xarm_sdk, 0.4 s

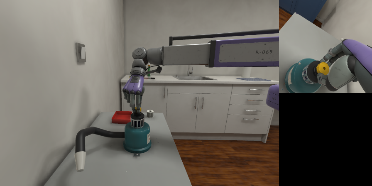R 671 50 169, 0 -6 -100, 5 100 -6, 22, tips 15 29 121, 24 66 123, 6 66 123, -8 28 64, -17 31 56. Base. Camera 549 565 361, 21 -95 -23, -98 -22 1
arm.set_servo_cartesian([671.0, 50.0, 169.1, -176.5, 0.2, 177.4])
arm.set_gripper_position(197)
arm.move_thumb(14.9, 29.3, 121.5)
arm.move_index(23.9, 66.1, 122.6)
arm.move_middle(6.2, 65.8, 122.7)
arm.move_ring(-7.7, 28.0, 64.4)
arm.move_little(-17.1, 30.8, 56.2)
base.move(0.0, 0.0, 0.0)

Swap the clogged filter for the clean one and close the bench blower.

arm.set_servo_cartesian([671.0, 50.8, 170.6, -177.1, 0.1, 225.4])
arm.set_gripper_position(60)
arm.move_thumb(17.2, 50.0, 113.5)
arm.move_index(21.7, 55.0, 120.0)
arm.move_middle(5.9, 55.3, 118.2)
arm.move_ring(-7.9, 28.0, 64.2)
arm.move_little(-16.6, 31.0, 57.1)
base.move(0.1, 0.0, 0.0)
